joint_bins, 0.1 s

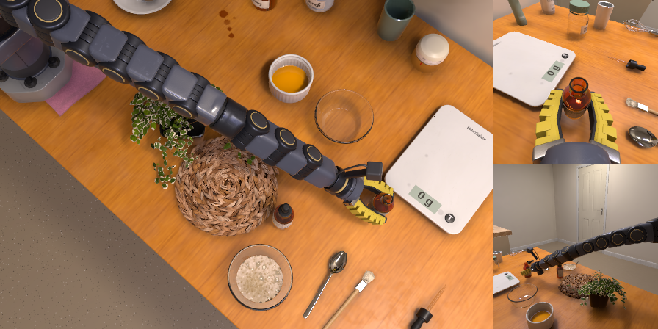R joints -10 35 -4 3 57 1 120, 721 218 802, 83 31 -47, 35 -94 0, 33. Camera 677 -87 1668, -21 23 -95, 75 66 -1

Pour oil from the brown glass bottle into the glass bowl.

148 125 117 130 127 128 125 5
